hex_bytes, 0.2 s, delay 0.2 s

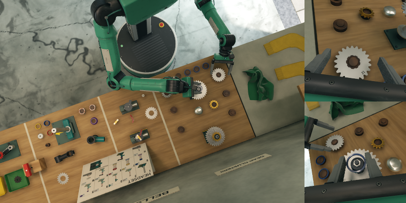R 273 1300 190, 78 62 4, 4 1 -100, 41. L 433 1407 306, -4 61 -79, -100 0 5, 102. Base. Camera 1457, 0 100 9, 100 0 0

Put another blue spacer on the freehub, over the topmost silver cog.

7F281682C800800800B6680080080080080080012B800800800
